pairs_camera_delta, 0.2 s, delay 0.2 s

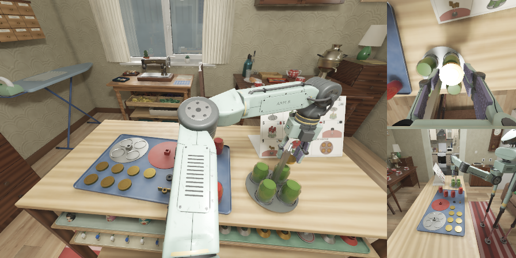R 356 97 574, 0 82 57, 99 10 -13, 52. Base. Camera 560, 0 -82 -57

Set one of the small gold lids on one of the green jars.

position x=-1 y=+22 z=+15 grip=-9 | base forward=+0 left=+0 turn_left=+0.0
